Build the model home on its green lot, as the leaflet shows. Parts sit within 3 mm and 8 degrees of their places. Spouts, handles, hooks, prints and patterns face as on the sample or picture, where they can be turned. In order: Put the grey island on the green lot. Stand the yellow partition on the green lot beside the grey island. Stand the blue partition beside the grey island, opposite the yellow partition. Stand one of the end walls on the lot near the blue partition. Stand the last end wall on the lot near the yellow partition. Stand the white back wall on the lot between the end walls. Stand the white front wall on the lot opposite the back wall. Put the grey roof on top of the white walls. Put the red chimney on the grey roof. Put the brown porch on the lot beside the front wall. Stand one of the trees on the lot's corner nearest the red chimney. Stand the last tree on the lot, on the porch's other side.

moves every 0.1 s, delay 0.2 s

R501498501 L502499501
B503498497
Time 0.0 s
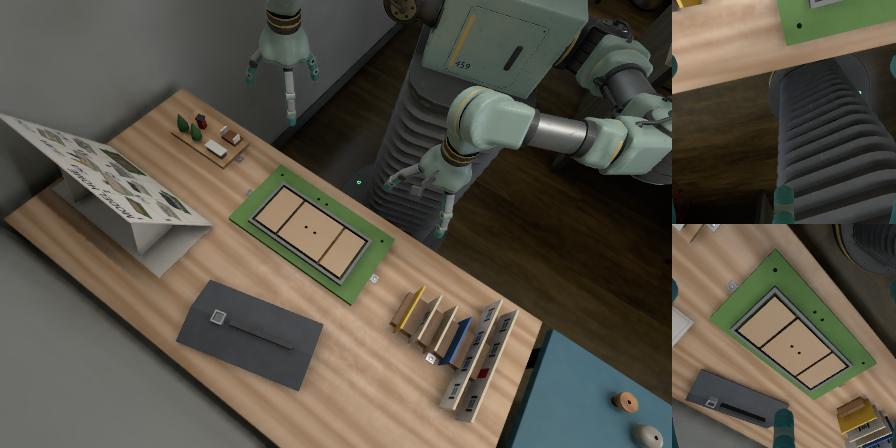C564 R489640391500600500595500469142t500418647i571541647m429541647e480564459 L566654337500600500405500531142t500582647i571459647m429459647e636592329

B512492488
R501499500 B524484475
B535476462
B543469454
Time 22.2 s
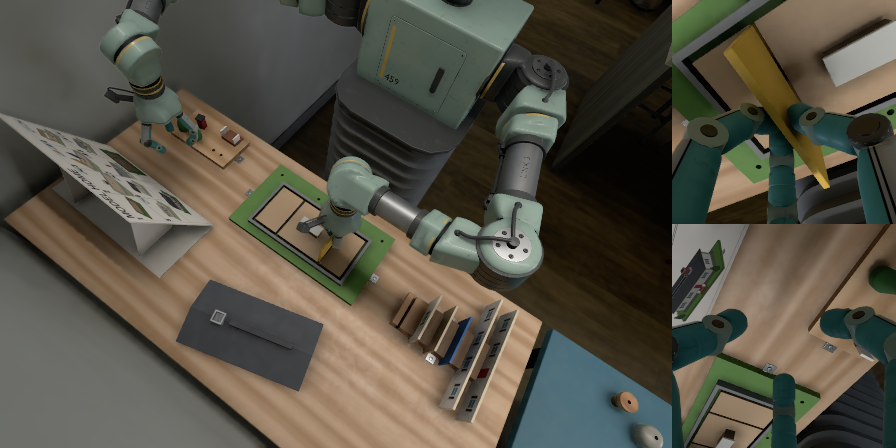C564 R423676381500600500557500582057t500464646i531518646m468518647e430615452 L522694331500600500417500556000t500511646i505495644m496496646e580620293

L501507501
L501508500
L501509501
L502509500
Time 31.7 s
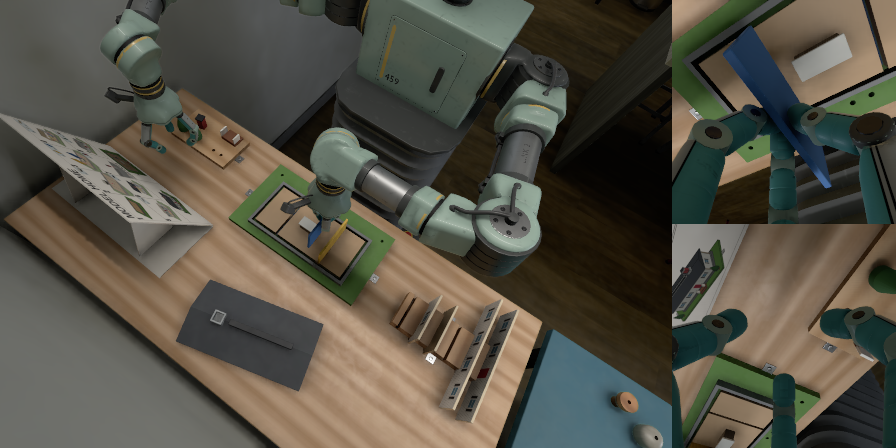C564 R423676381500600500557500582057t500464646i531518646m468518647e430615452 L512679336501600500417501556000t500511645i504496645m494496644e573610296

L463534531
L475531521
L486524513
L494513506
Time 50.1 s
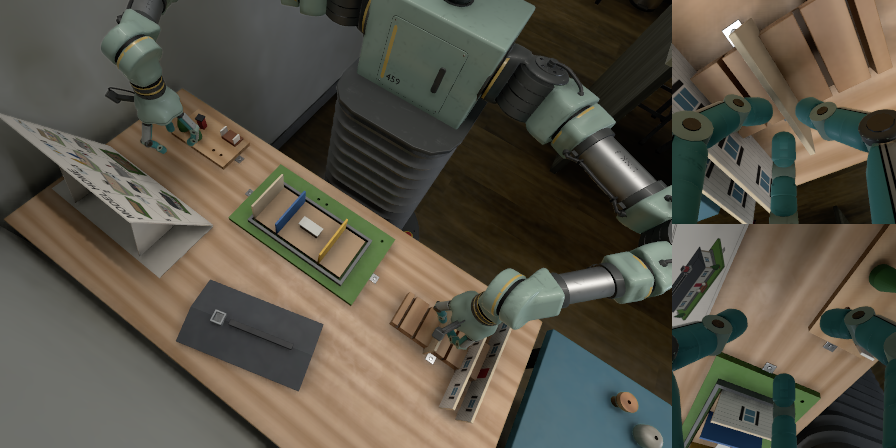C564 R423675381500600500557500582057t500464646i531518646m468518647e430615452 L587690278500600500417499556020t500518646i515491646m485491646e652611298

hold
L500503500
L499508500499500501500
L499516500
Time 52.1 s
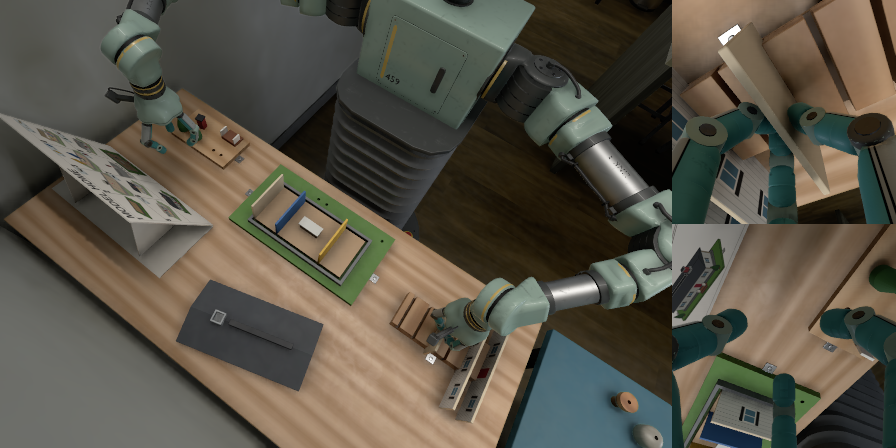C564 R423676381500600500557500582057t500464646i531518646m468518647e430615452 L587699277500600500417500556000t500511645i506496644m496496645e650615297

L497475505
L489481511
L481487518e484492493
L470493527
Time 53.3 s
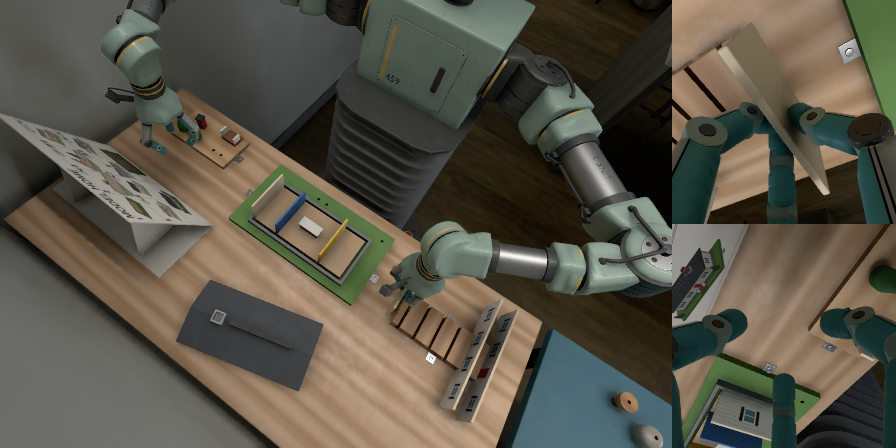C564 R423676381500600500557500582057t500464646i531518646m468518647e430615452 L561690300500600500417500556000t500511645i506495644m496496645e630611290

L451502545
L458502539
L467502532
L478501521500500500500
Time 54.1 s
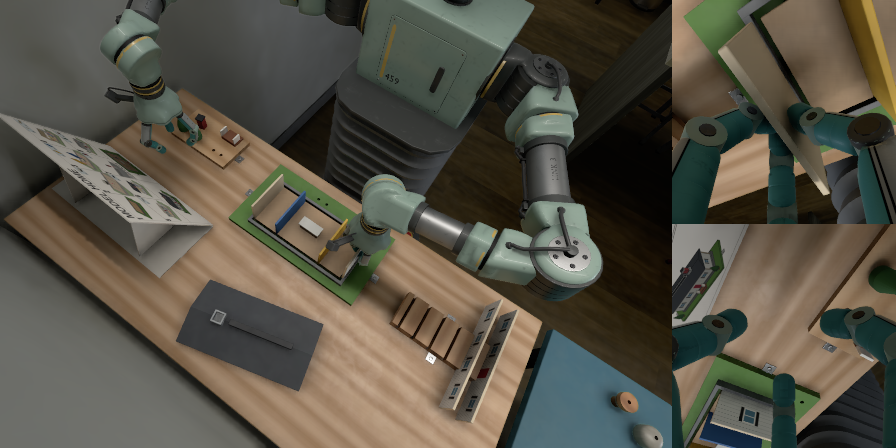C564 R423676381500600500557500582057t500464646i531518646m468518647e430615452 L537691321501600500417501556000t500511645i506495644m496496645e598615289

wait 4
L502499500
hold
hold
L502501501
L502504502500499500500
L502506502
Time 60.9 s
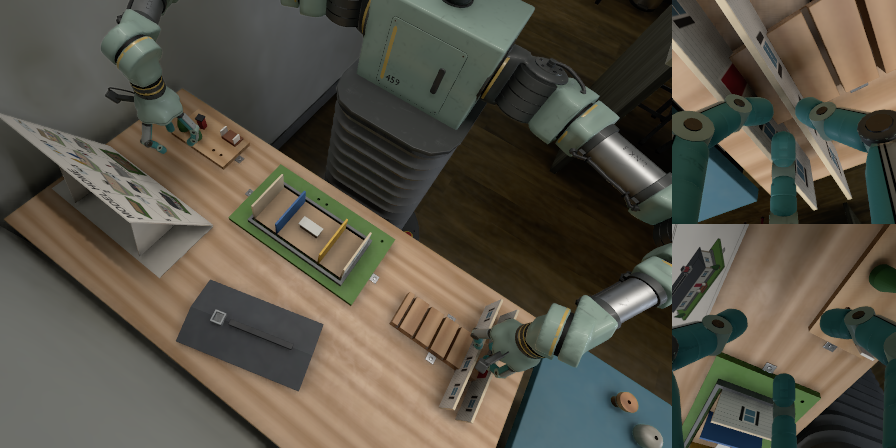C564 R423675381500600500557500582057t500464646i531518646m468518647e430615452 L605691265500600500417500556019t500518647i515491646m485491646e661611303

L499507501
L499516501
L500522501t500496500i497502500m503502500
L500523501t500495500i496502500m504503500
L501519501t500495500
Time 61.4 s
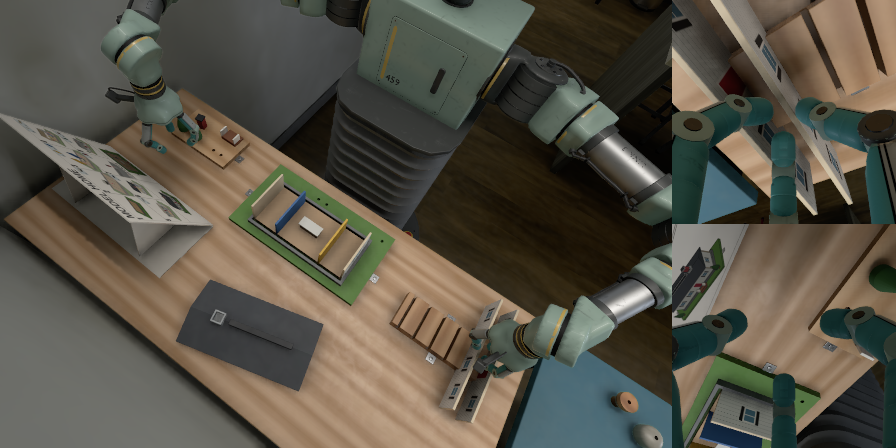C564 R423675381500600500557500582057t500464646i531518646m468518647e430615452 L604692265500600500417500556019t500518647i515491646m485491646e661612303

L500512501t500495500i496502500m504503500
Lt500495500i496502500m504503500
L500502501t500500499i498501500m504503500
L501501501t500501499i501500500m505503500
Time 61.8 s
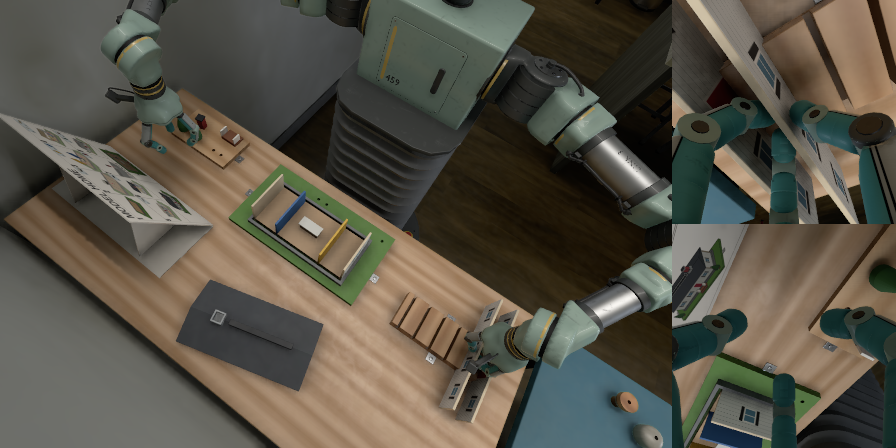C564 R423675381500600500557500582057t500464646i531518646m468518647e430615452 L604699265500600500417500556010t500513647i511493646m488493647e659614302

L501501501m505504499
L501501501t500499500i500501500m504503499
Lt500487494i484510491m515510489
L501498501t500475485i471517477m527517475
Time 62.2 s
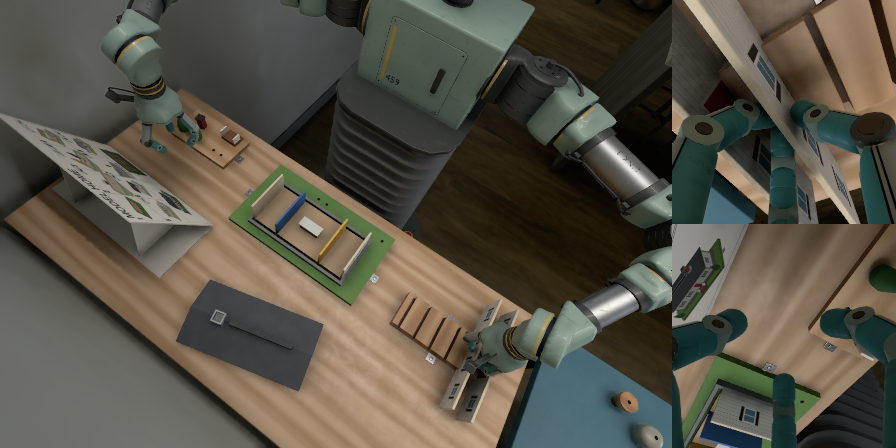C564 R423675381500600500557500582057t500464646i531518646m468518647e430615452 L604700265500600500417500556008t500514647i510493647m493495648e659615302

L500495501t500468476i464521464m534521462
L500490501i467520466m533521464
L500481501t500469478
L500472501t500470479i467520467
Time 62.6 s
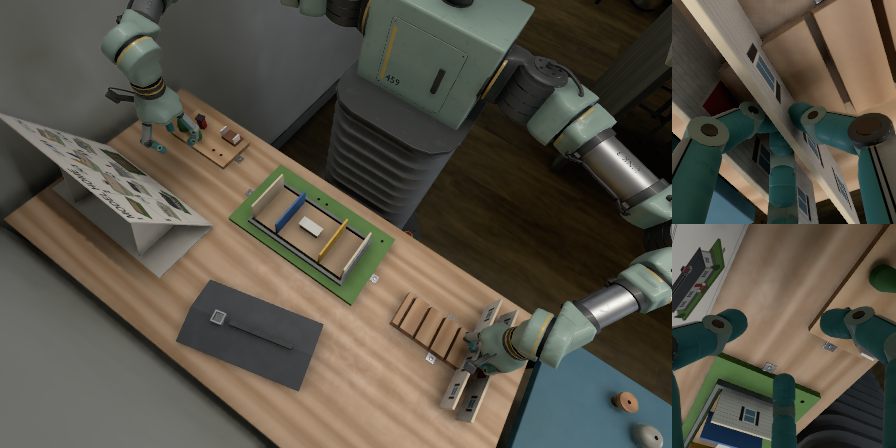C564 R423676381500600500557500582057t500464646i531518646m468518647e430615452 L604700265500600500417500556000t500511646i506496645m496496645e659615302

L497461502500499500500
L493453503500497500500
L482450505500493500500
L470453508500489499500
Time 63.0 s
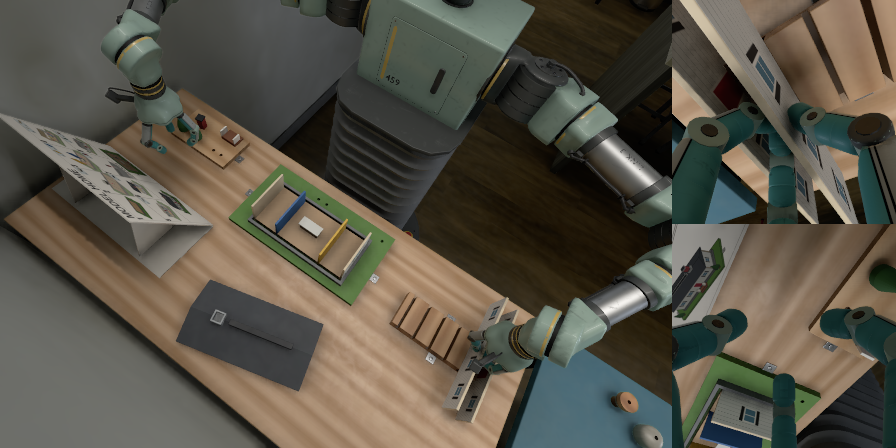C564 R423675381500600500557500582057t500464646i531518646m468518647e430615452 L604694265500600500417500556000t500511645i506496645m496496645e661612303

L454461513500484499500
L442470517500479499500e458482479
L434481521499476499500
L431489523499474500500
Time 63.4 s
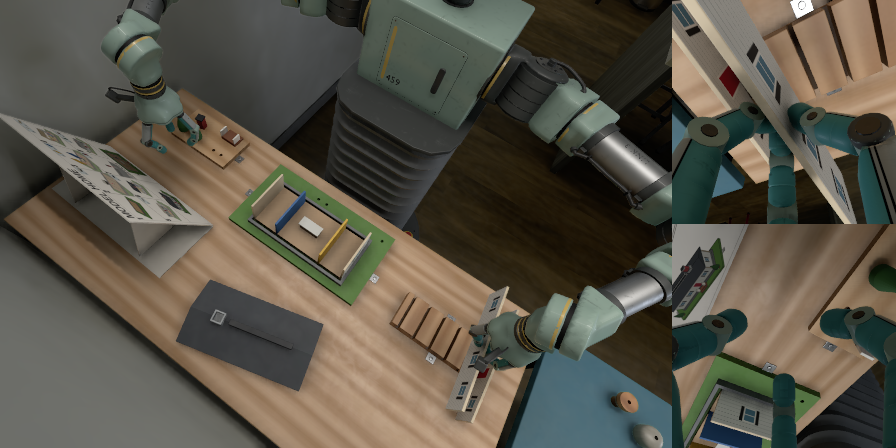C564 R423675381500600500557500582057t500464646i531518646m468518647e430615452 L597680267500600500412500548000t500511645i506496645m496496645e657607301

L430495526499473500500
L431498528500473500500
L432498530500473500500
L433499532500473500500
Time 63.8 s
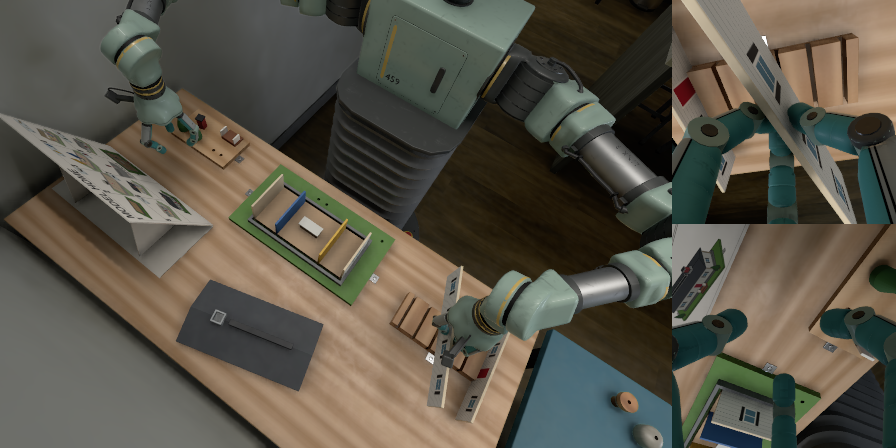C564 R423676381500600500557500582057t500464646i531518646m468518647e430615451 L576675273501600499403501524000t500511645i506496645m496496645e642604294

L434499533499472500500
L435499535499472500500
L435499536499473500500
L437499538499473500500
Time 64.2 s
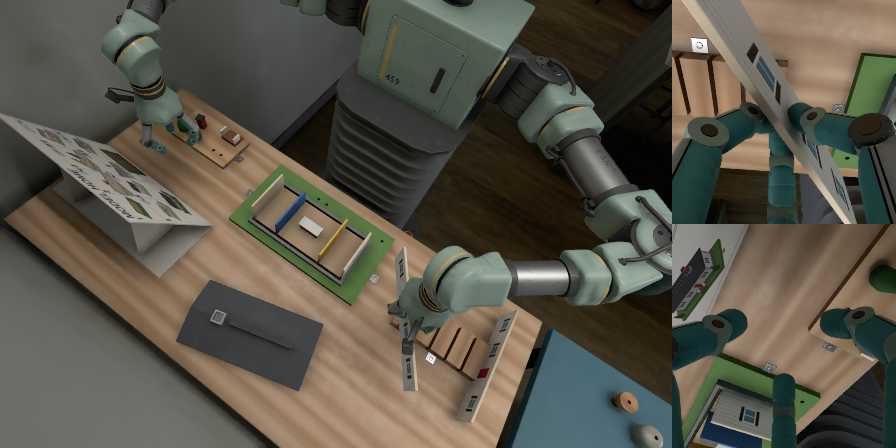C564 R423676381500600500557500582057t500464646i531518646m468518647e430615452 L555675282502600500400502496000t500511645i506496645m496496645e624605289

L438498540499473501500
L439499542499473501500
L441498543499473501500
L442499545499473500500
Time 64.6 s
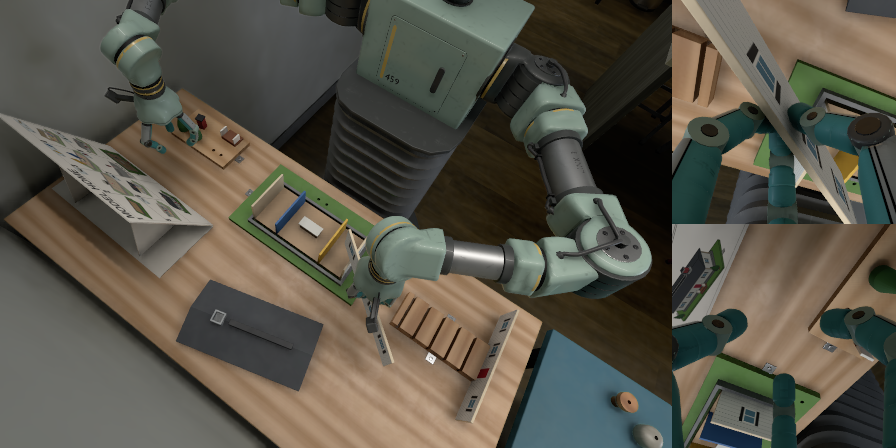C564 R423676381500600500557500582057t500464646i531518646m468518647e430615452 L535675293503600499405502468000t500511645i506496645m496496645e604606288

L443501547499472500500
L444504548499473500500
L447513548499474501500
L452522546499476501500
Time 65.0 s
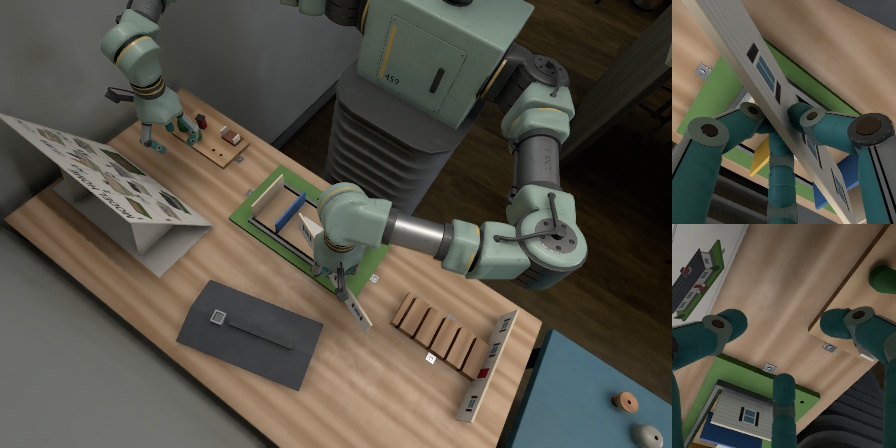C564 R423676381500600500557500582057t500464646i531518646m468518647e430615452 L517675306503600499418502442000t500511645i506496645m496496645e584609292

L461531539499480501500
L471536531499484501500
L482532520
L491525511500494500500
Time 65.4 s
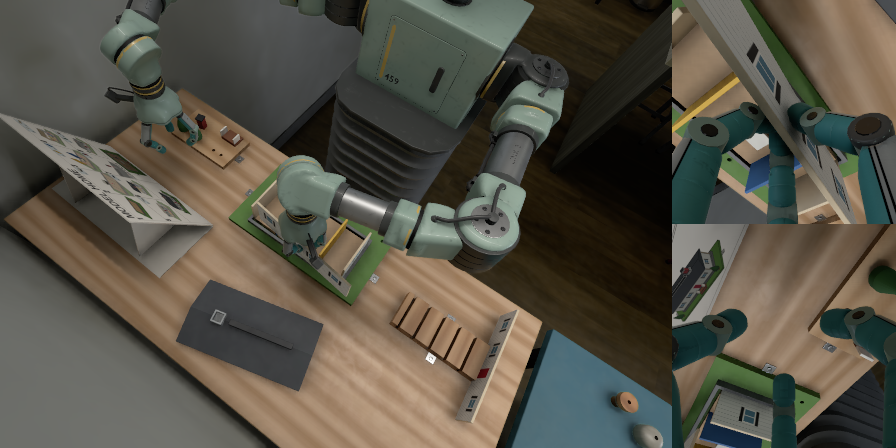C564 R423676381500600500557500582057t500464646i531518646m468518647e430615452 L501681320503600498436501423000t500511645i506496645m496496645e566615299

L497514504
L500506502500499500500
hold
hold
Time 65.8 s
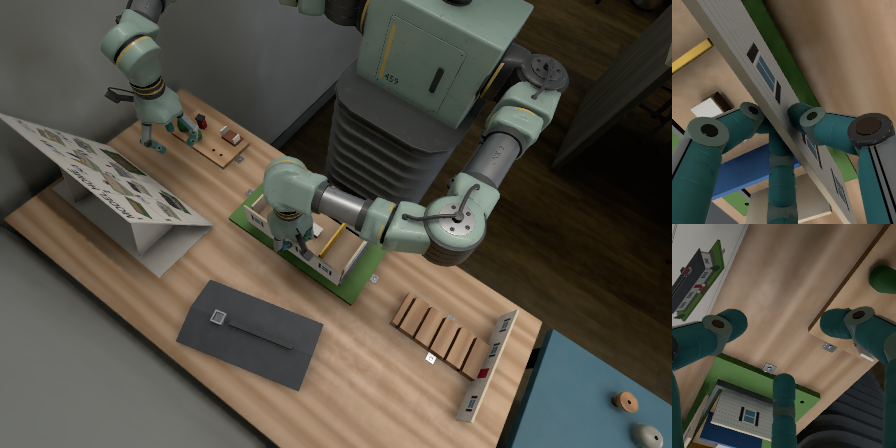C564 R423676381500600500557500582057t500464646i531518646m468518647e430615452 L496690325504600498443501418000t500511645i506496645m496496645e560622303

hold
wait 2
L503498499
hold
hold
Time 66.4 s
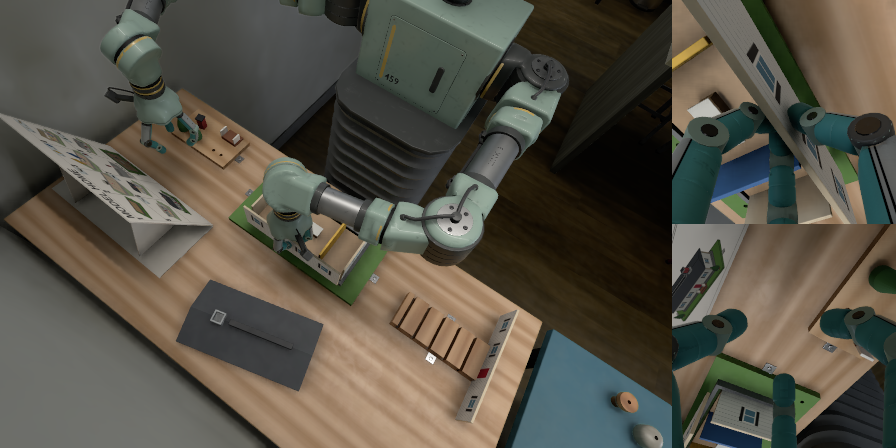C564 R423676381500600500557500582057t500464646i531518646m468518647e430615452 L496691325503600498443500418000t500511645i506496645m496496645e560622303

hold
hold
L503500503500499500500
L505502506500498500500
L507504510
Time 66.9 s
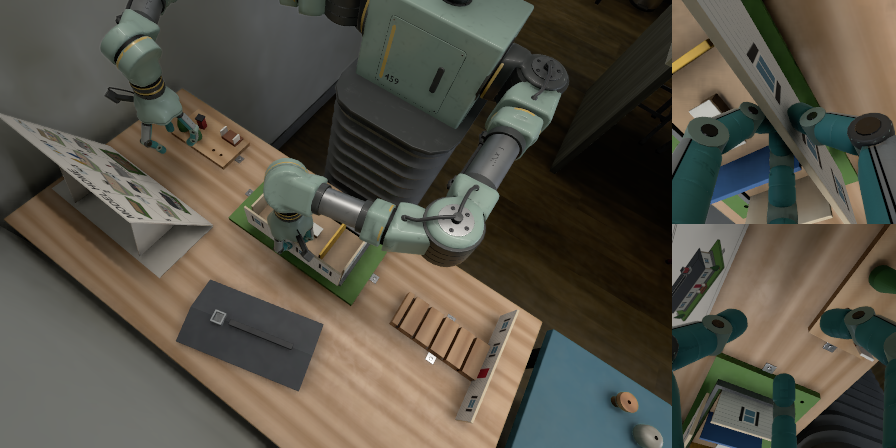C564 R423676381500600500557500582057t500464646i531518646m468518647e430615452 L496691324503600498443500418000t500511645i506496645m496496645e561622303

L508504511
L508504510
L506504508
L505505505
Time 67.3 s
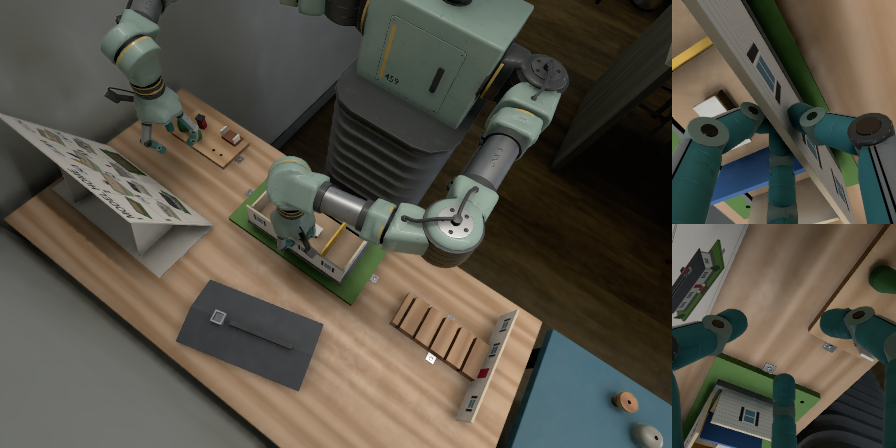C564 R423676381500600500557500582057t500464646i531518646m468518647e430615452 L498692327504600498445501417000t500511645i506496645m496496645e561623303

L503505503
L502504502
L501503501
L500502501
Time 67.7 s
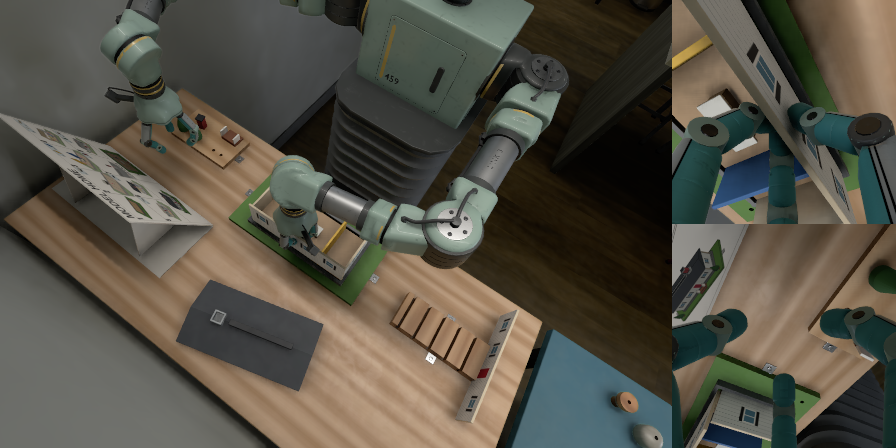C564 R423676381500600500557500582057t500464646i531518646m468518647e430615452 L499694329504600498445501417000t500511645i506496645m496496645e561624303

L500502502
L499501502501500500500
L499501503
L499501502501500501500
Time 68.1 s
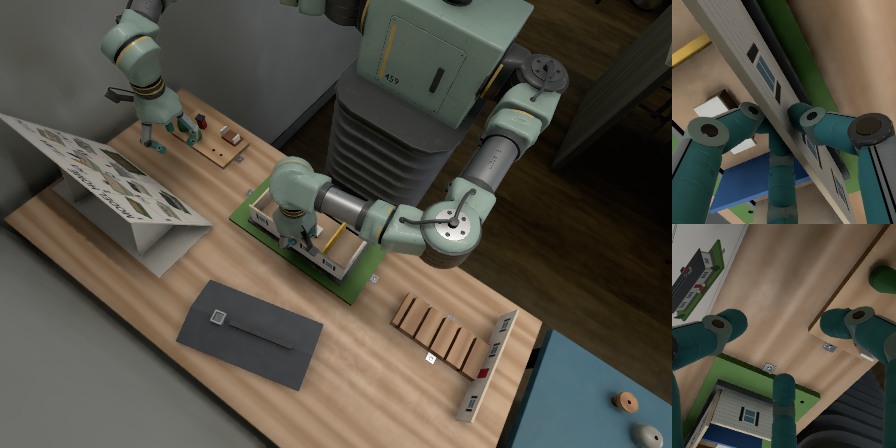C564 R423676381500600500557500582057t500464646i531518646m468518647e430615452 L498695329504600498445501417000t500511645i506496645m496496645e561625303

L501502501501500502500
L502503500
L503505500501500502500
L503506499501500502500
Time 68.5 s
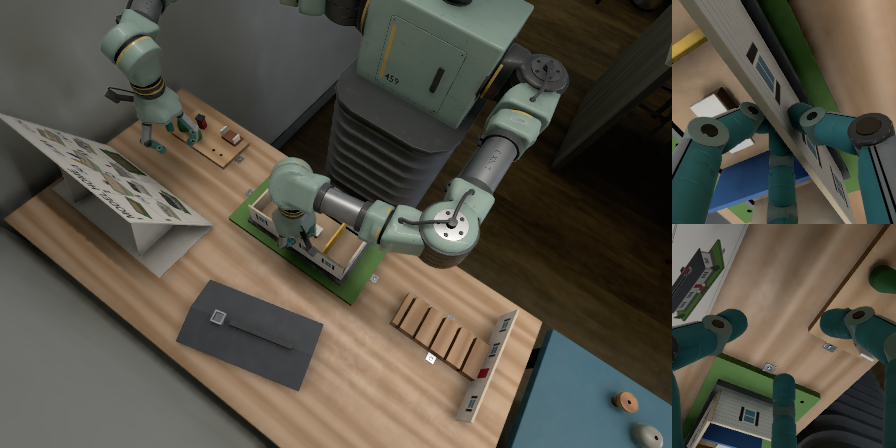C564 R423676381500600500557500582057t500464646i531518646m468518647e430615452 L498696329503600499445501417000t500511645i506496645m496496645e561626304

L503508499
L503509499
L503510499
L502510500
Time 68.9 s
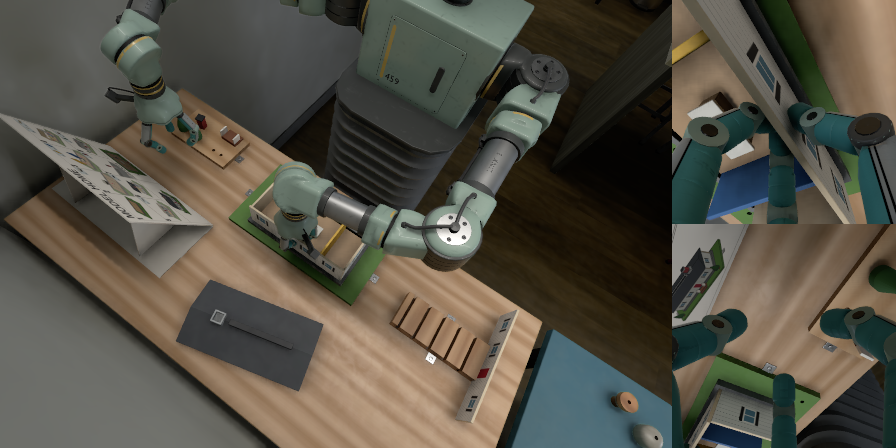C564 R423676381500600500557500582057t500464646i531518646m468518647e430615452 L498698329501600500445501416000t500511645i506496645m496496645e562628303

L502510500
hold
hold
hold
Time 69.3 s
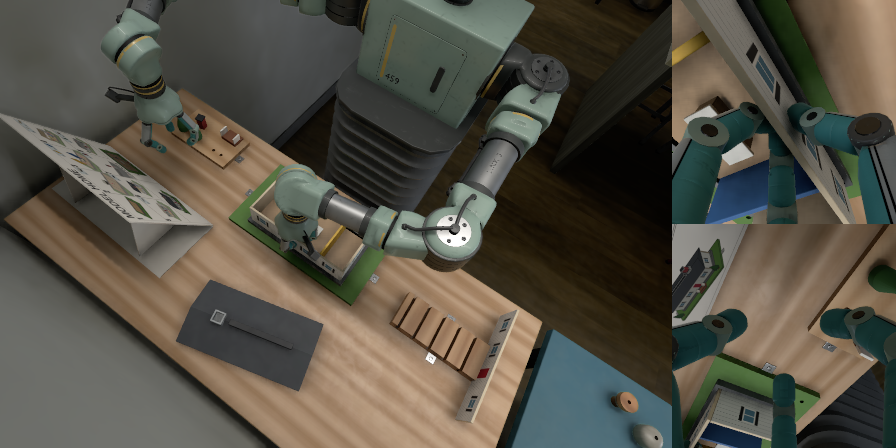C564 R423675381500600500557500582057t500464646i531518646m468518647e430615452 L498699329500600500445500416000t500511645i506496644m497496645e563629303

L502506500t500477485i473516477m526517476
L502503500t500492496i490506494m510507494
L502501500t500501500i501500500m499500500
L502499500t500502500i502499500m499499500
L502495501t500503500i502499500m498499500
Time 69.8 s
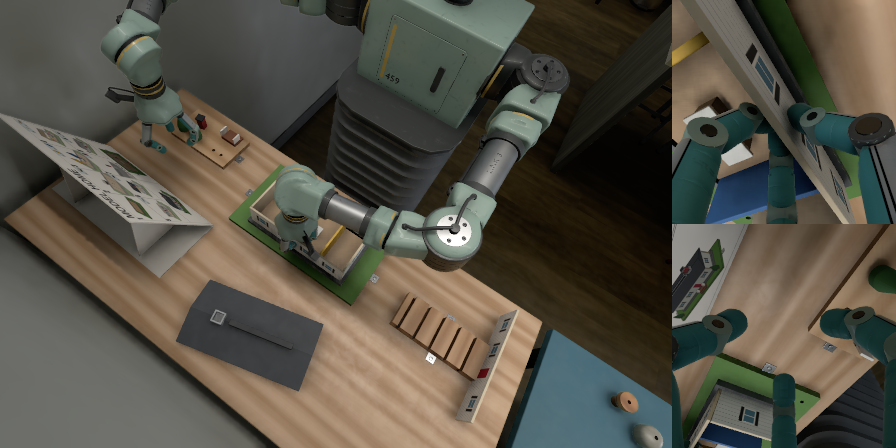C564 R423676381500600500557500582057t500464646i531518646m468518647e430615451 L498699329500600500445500416001t500511645i506495645m496495645e563629303

L503488501t500504499i503499499m497499499
L503478501t500506500i505498500m492497500
L503470500t500505501i505498501m491497501
L505468498500502500500t500501501i505498501m493498501
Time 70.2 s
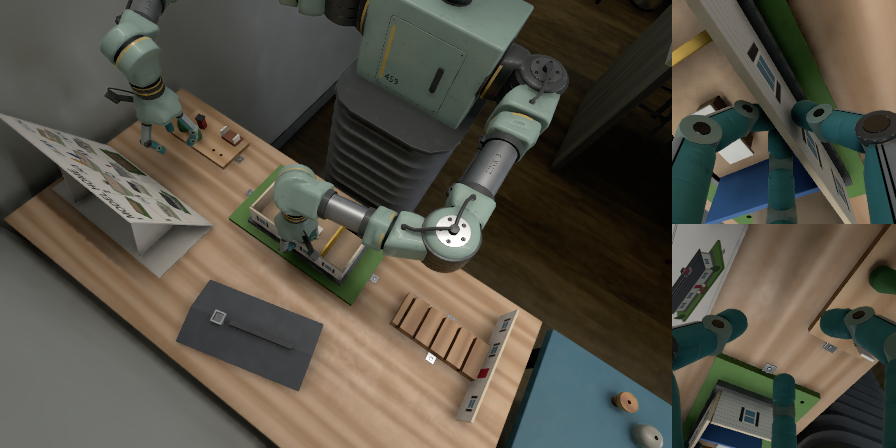C564 R423676381500600500557500582057t500464646i531518646m468518647e430615452 L499698329501600500445501417008t500515645i509493645m493493645e563629303

L510472494500504500500t500499501i503499501
L521481488500508500500
L533489481500512500500
L546495473501517500500m499500500
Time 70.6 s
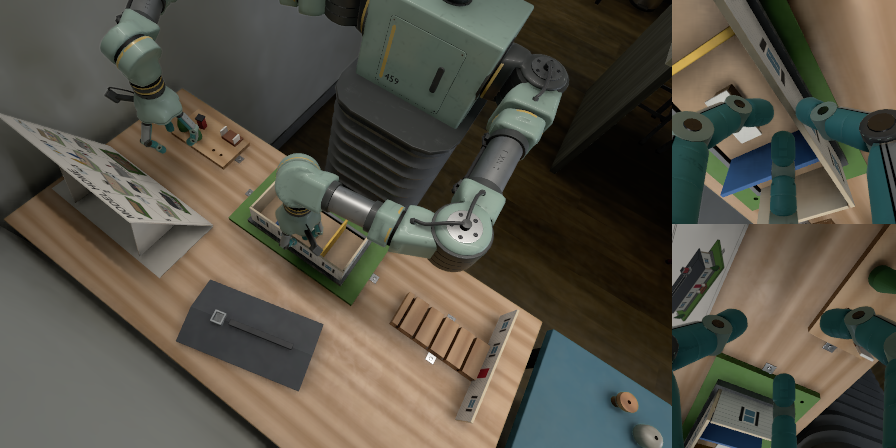C564 R423676381500600500557500582057t500464646i531518646m468518647e430615452 L500689328501600500443501418019t500518646i515491646m485491646e564623301

L556498467501522500500
L563499463501525500500t500501500
L566499461500526501500
L567498461500526501500
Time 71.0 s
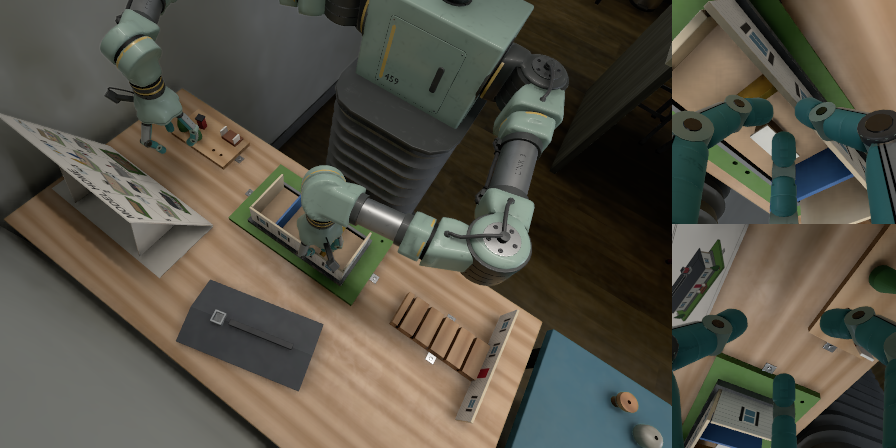C564 R423676381500600500557500582057t500464646i531518646m468518647e430615452 L513688320501600501429501429019t500517646i515491646m485491646e575620295

L568499461500526500500
L568499461500526500500
L567499461500526500500
L568499461500526500500
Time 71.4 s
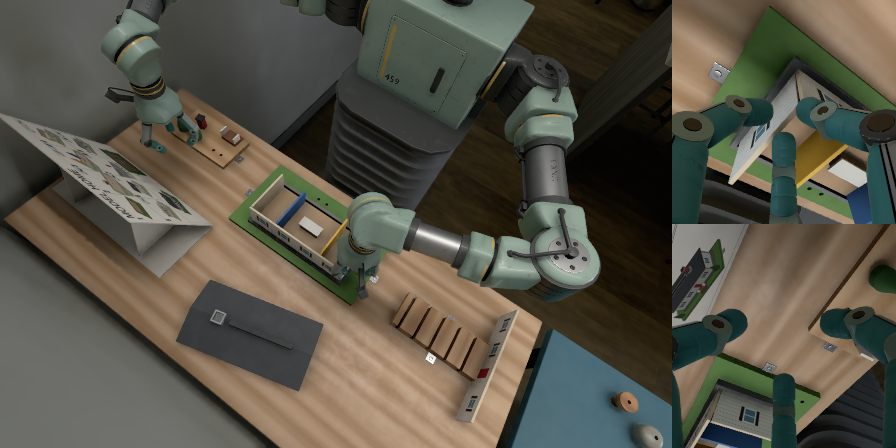C564 R423676381500600500557500582057t500464646i531518646m468518647e430615452 L533688308500600501413500451020t500518646i515491646m484491646e597616289

L567499461500527500500
L568499460500527500500
L567499461500527500500
L567499460500527500500
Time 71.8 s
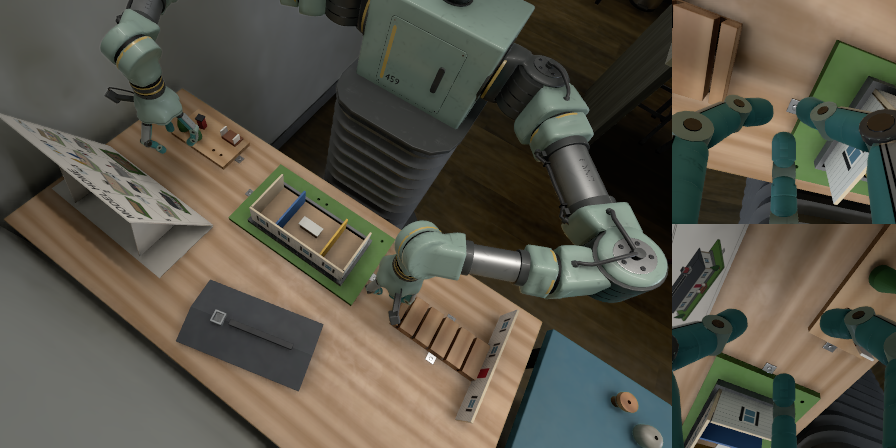C564 R423676381500600500557500582057t500464646i531518646m468518647e430615452 L553688296500600501403500477020t500518646i515491646m484491646e619613288

L567499460499527500500
L567499461499527500500
L567500461499526500500
L567500461500526500500
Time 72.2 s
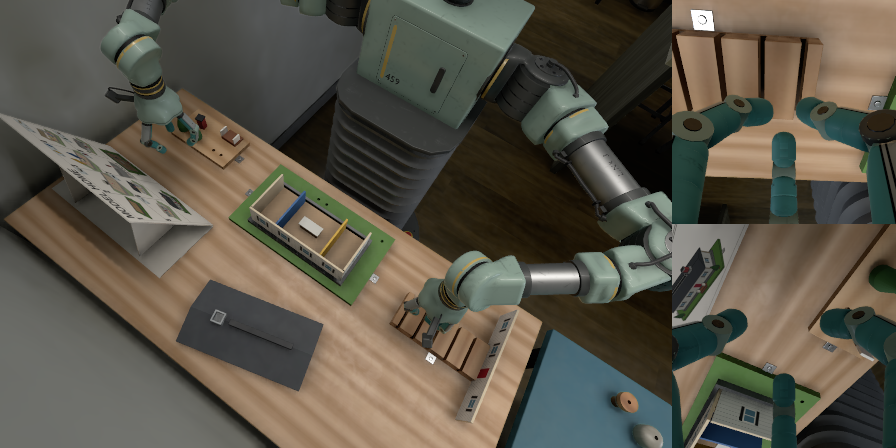C564 R423676381500600500557500582057t500464646i531518646m468518647e430615452 L574688283500600500400500505020t500518646i515491646m484491646e639610292

L567502461500526500500
L565503461500526500500
L562504464500525500500
L554504468499522500500
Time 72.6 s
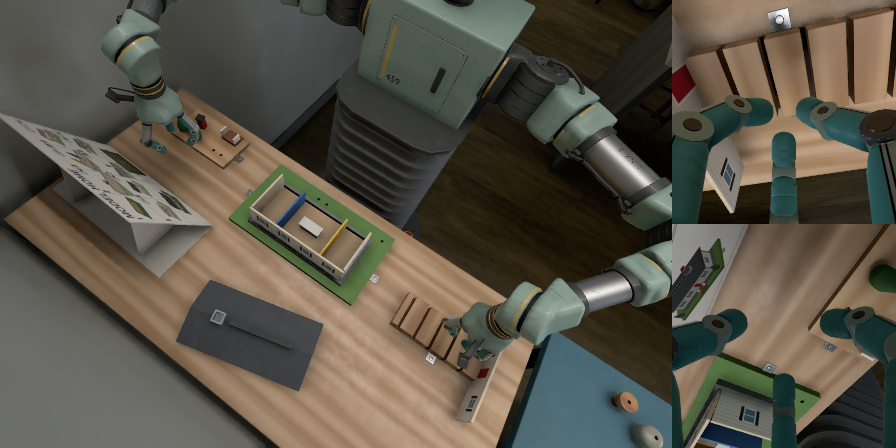C564 R423675381500600500557500582057t500464646i531518646m468518647e430615452 L594688271500600500405500531020t500518646i515491646m484491646e654610299

L545503475499518500500
L531502483499513500500
L518501490
L509500496
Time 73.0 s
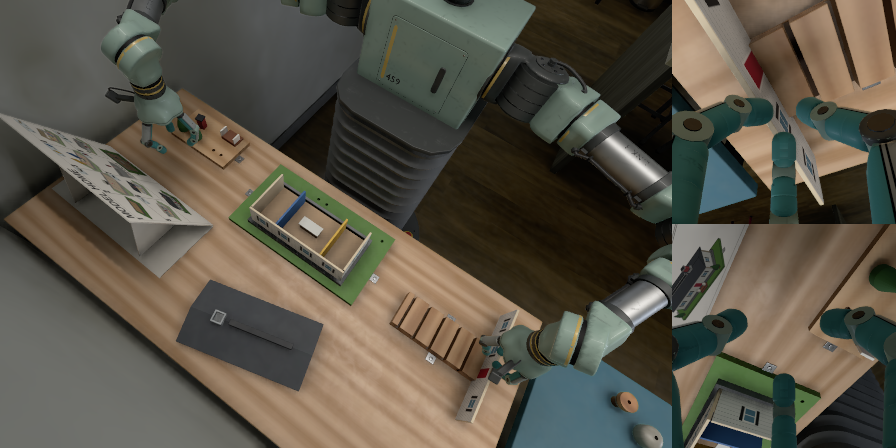C564 R423675381500600500557500582057t500464646i531518646m468518647e430615452 L610690262499600500415499552020t500518646i515491646m484491646e663611304

L503500499500502499500
hold
hold
hold
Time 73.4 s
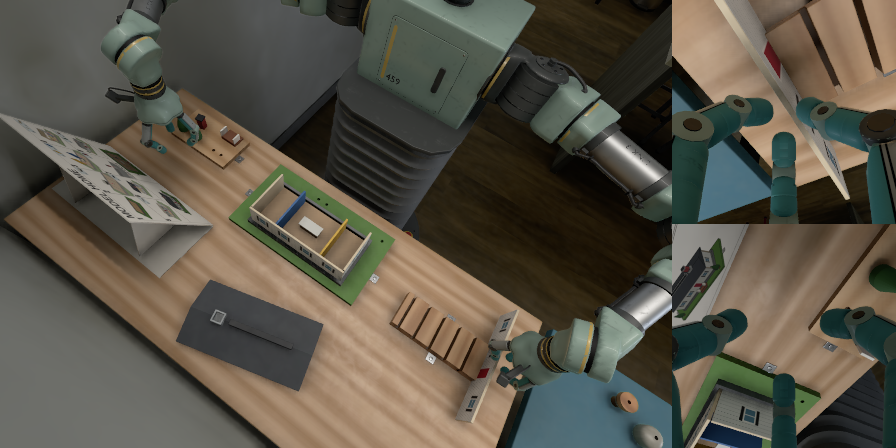C564 R423675381500600500557500582057t500464646i531518646m468518647e430615451 L613690260500600500417500556020t500518646i515491646m484491646e665612305

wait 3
L499498502
hold
hold
L500499501
hold
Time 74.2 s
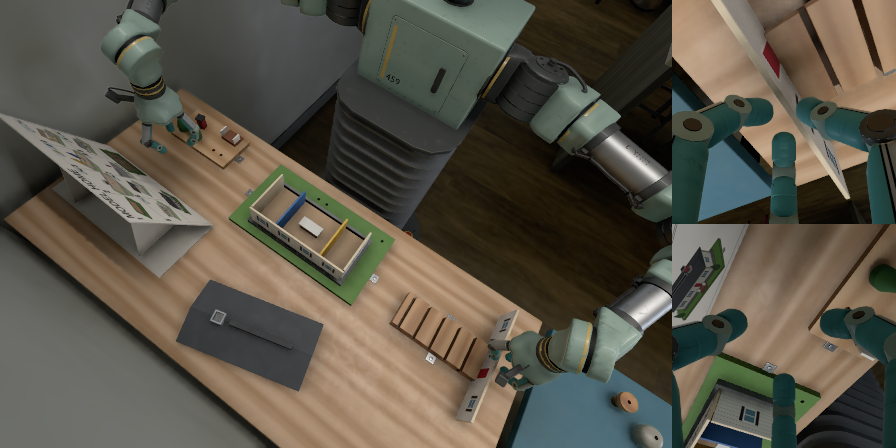C564 R423675381500600500557500582057t500464646i531518646m468518647e430615451 L613690260500600500417500557020t500518646i515491646m484491646e664612305

hold
L501503500
L501508499
L501516499
L501522500t500496500i498502500m503502500
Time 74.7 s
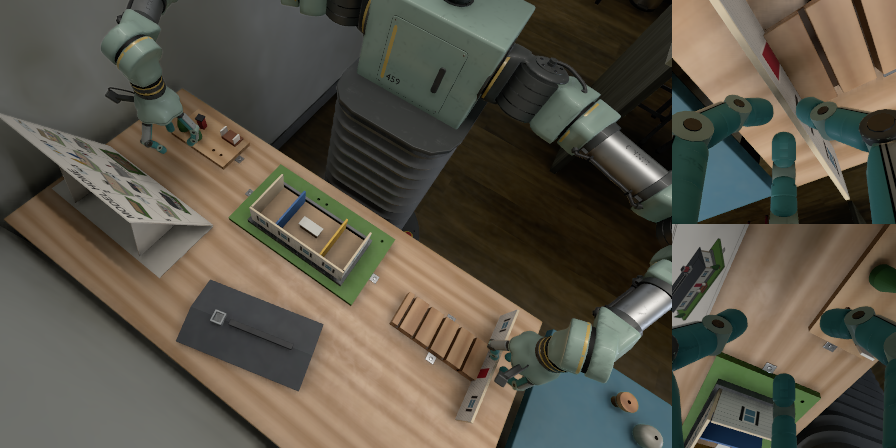C564 R423675381500600500557500582057t500464646i531518646m468518647e430615452 L613691260500600500418500557020t500518646i515491646m484491646e664612305

L501523501i497502500m504502500
L501519501t500495500
L500512501t500495500i496502500m504502500
Lt500495500m504502500
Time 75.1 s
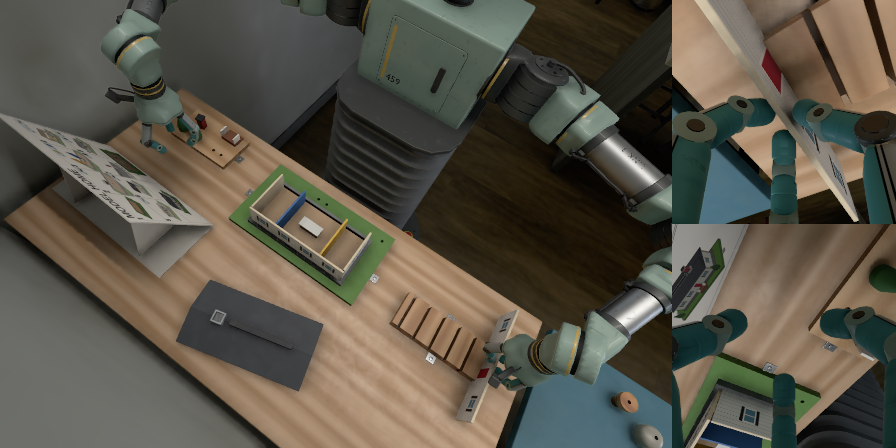C564 R423675381500600500557500582057t500464646i531518646m468518647e430615452 L613697259500600500418500557014t500515646i513493646m487492646e663614304

L500502501t500501500i497502500m504503500
L501501501t500499499i500501499m501501499
L501501501t500487492i485509490m514509490
Lt500474484i473516478m526516478
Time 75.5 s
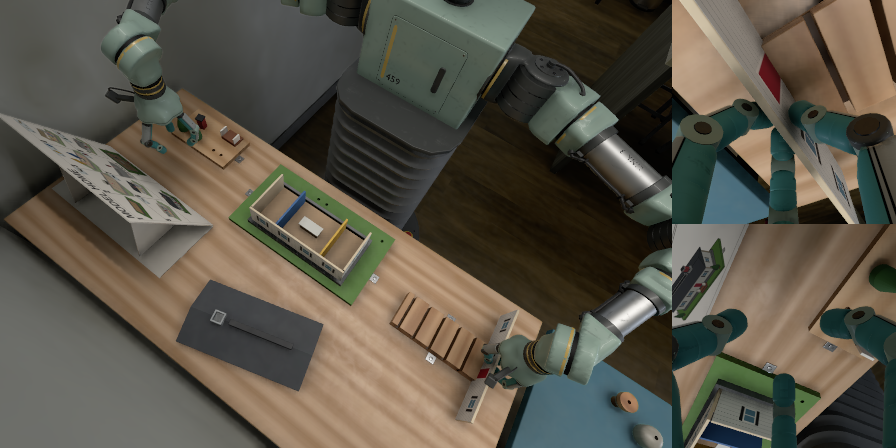C564 R423675381500600500557500582057t500464646i531518646m468518647e430615452 L613700259500600500418500557009t500513647i510493646m490494647e662615303

Lt500468477i467520468m532520468
L500497501i471520471m530520470
L500494501t500471479i470519470m530520469
L501490501
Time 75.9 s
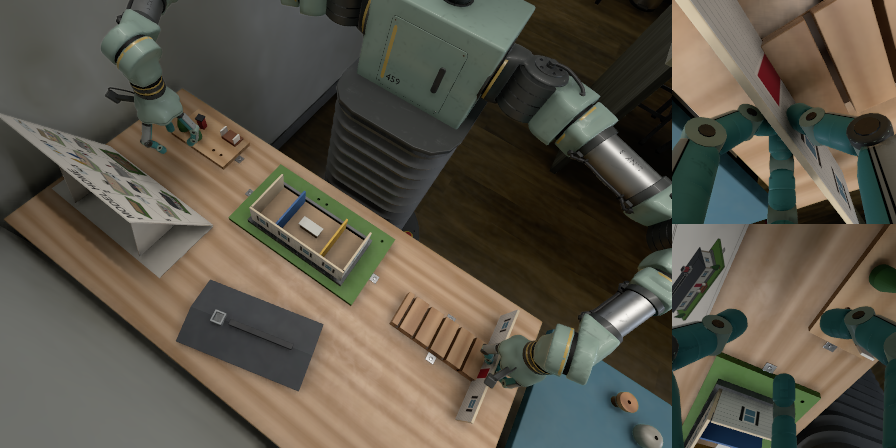C564 R423675381500600500557500582057t500464646i531518646m468518647e430615452 L613700259500600500418500557000t500510645i505495643m495495644e662615303

L501482501
L500473501
L499463503499501501500
L497454507500502500500e506485505
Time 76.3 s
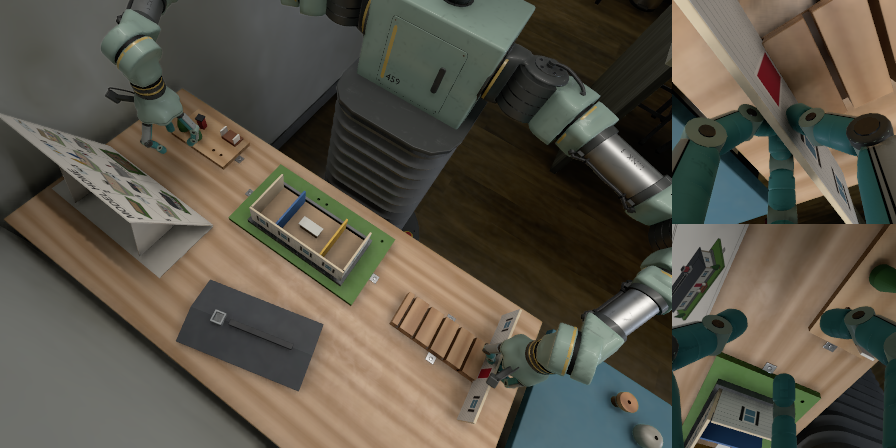C564 R423675381500600500557500582057t500464646i531518646m468518647e430615452 L613698259500600500418500557000t500510645i505495643m495495644e663614304

L493452517500506500500e507483506
L487454528500510500500
L479462542500514500500
L472471553500518500500
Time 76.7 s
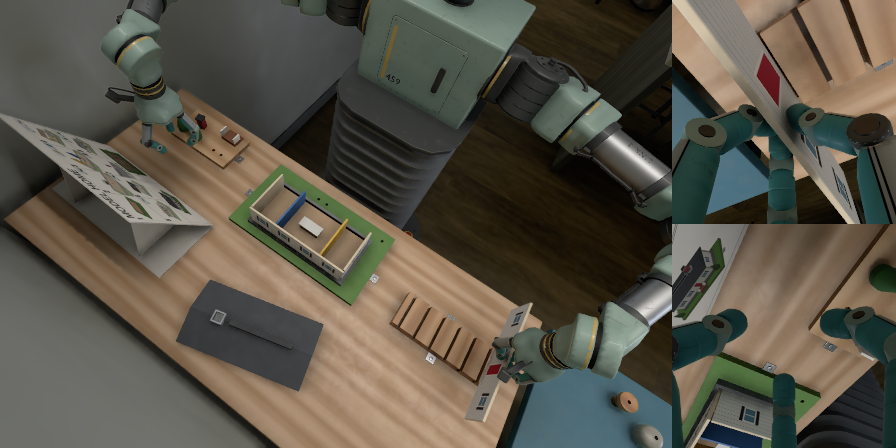C564 R423675381500600500557500582057t500464646i531518646m468518647e430615452 L612685262500600500419500559000t500510645i505495643m495495644e665611306

L466481560500522500500
L462489563501524501500
L460495564501525501500
L458497564501525501500
